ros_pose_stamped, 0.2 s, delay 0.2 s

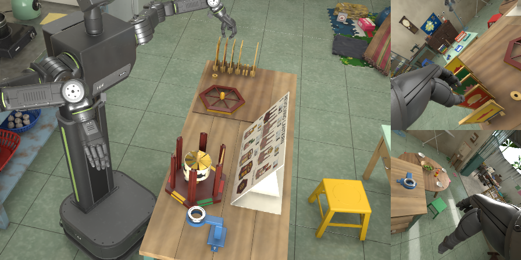R 431 -338 1200, 0 0 -100, 94 -34 0, 81, tips 13 -10 103, 18 89 104, 3 90 105, -11 90 102, -24 88 86. L 165 746 1045, 0 0 -100, -90 -44 0, 18, tips 12 -24 105, 20 -55 105, 5 -55 105, -8 -34 55, -18 -33 50. Base. Camera 1157 -877 2102, -43 61 -67, 79 62 6
right_pose: {position: {x: 0.4313, y: -0.3385, z: 1.1998}, orientation: {x: -0.818, y: -0.575, z: 0.001, w: 0.002}}
right_gripper: {position: 0.0806}
right_thumb: {thumb_x: 0.0126, thumb_y: -0.0104, thumb_z: 0.1033}
right_index: {index_x: 0.0177, index_y: 0.0890, index_z: 0.1043}
right_middle: {middle_x: 0.0033, middle_y: 0.0896, middle_z: 0.1053}
right_ring: {ring_x: -0.0105, ring_y: 0.0899, ring_z: 0.1022}
right_little: {little_x: -0.0237, little_y: 0.0879, little_z: 0.0858}
left_pose: {position: {x: 0.1647, y: 0.7461, z: 1.0451}, orientation: {x: 0.849, y: -0.529, z: 0.001, w: 0.001}}
left_gripper: {position: 0.0178}
left_thumb: {thumb_x: 0.0122, thumb_y: -0.0242, thumb_z: 0.1050}
left_index: {index_x: 0.0200, index_y: -0.0546, index_z: 0.1053}
left_middle: {middle_x: 0.0052, middle_y: -0.0546, middle_z: 0.1052}
left_ring: {ring_x: -0.0080, ring_y: -0.0339, ring_z: 0.0553}
left_little: {little_x: -0.0178, little_y: -0.0331, little_z: 0.0502}
base: {forward: 0.0000, left: 0.0000, turn_left: 0.000}

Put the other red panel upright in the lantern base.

right_pose: {position: {x: 0.4312, y: -0.3384, z: 1.1999}, orientation: {x: -0.818, y: -0.575, z: 0.001, w: 0.002}}
right_thumb: {thumb_x: 0.0125, thumb_y: -0.0103, thumb_z: 0.1033}
left_pose: {position: {x: 0.1654, y: 0.7445, z: 1.0071}, orientation: {x: 0.850, y: -0.528, z: 0.001, w: 0.001}}
left_gripper: {position: 0.0174}
left_thumb: {thumb_x: 0.0122, thumb_y: -0.0240, thumb_z: 0.1050}
left_middle: {middle_x: 0.0051, middle_y: -0.0545, middle_z: 0.1052}
left_ring: {ring_x: -0.0080, ring_y: -0.0339, ring_z: 0.0554}
left_little: {little_x: -0.0177, little_y: -0.0331, little_z: 0.0503}
